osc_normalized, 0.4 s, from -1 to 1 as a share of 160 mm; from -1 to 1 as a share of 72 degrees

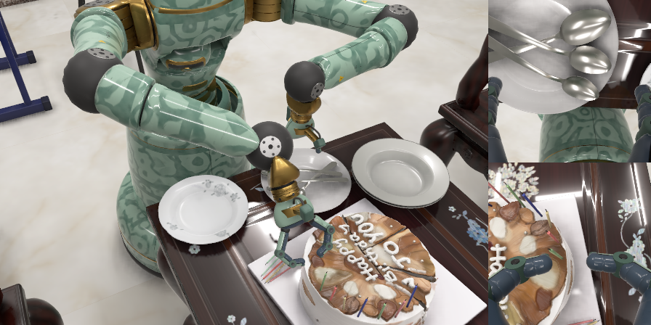R 653 -47 172, 69 5 -72, 0 -100 -8, 20, tips 0 -16 85, 0 15 84. L 404 82 105, 0 0 -100, 0 -100 0, 83, tips 0 50 96, 0 -49 97. Camera 944 -296 728, -64 32 -70, 45 90 0

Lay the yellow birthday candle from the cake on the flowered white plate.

[0.038, 0.017, -0.007, 0.000, 0.000, 0.007, 0.53, 0.000, 0.000, 0.000, 0.000, 0.000, 0.000, 0.000, 0.000, 0.000, 0.000, 0.000, 0.000, -1.00, 0.000, 0.000, 0.000, 0.000, 0.000, 0.000]
